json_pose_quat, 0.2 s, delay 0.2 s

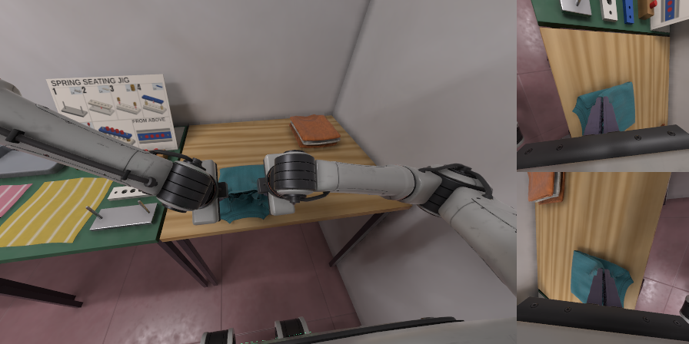R 466 -77 834, 54 4 -84, -84 -1 -55, 4. L 465 70 833, 55 -3 -84, 84 1 55, 4. Base. Head -7 46. Camera 150 -10 1245, 69 -8 -72, -12 -99 0
{"right": {"position": [0.466, -0.077, 0.834], "rotation": [0.214, -0.685, 0.670, -0.188], "gripper": 0.004}, "left": {"position": [0.465, 0.070, 0.833], "rotation": [0.213, 0.678, 0.677, 0.191], "gripper": 0.004}, "base": [0.000, 0.000, 0.000], "head": [-0.121, 0.800]}

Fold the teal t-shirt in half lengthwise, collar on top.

{"right": {"position": [0.450, -0.076, 0.798], "rotation": [0.247, -0.675, 0.658, -0.225], "gripper": 0.003}, "left": {"position": [0.448, 0.069, 0.797], "rotation": [0.248, 0.667, 0.664, 0.228]}}
